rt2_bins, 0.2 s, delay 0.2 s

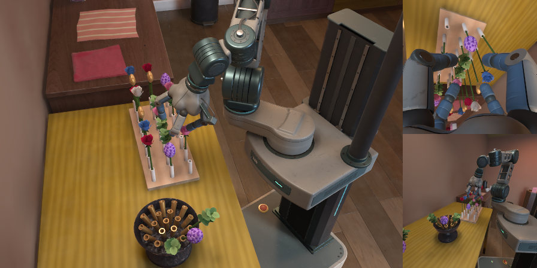R 364 -156 1057, 20 -32 -93, 67 -65 37, 62, tips 0 -40 158, 41 0 157, 0 40 157, -40 0 158. Base. Camera 771 571 1847, -39 -58 -71, -83 56 0

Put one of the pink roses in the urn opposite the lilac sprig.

0 119 94 116 129 118 111 157 128 128 128 128 128 128 128 128 128 128 128 128 128 128 128
